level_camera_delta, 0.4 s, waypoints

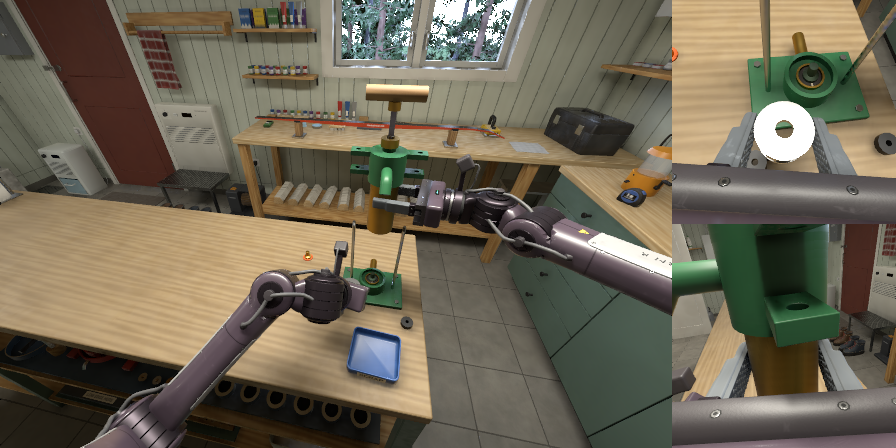R 99 281 472, -93 5 37, 37 0 93, 58. L 33 496 397, 27 70 66, 93 0 -38, 50. Base. Camera 588, 0 60 80, 100 0 0

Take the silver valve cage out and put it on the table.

R498493500501500501490 L444542450500523501490 B500500500
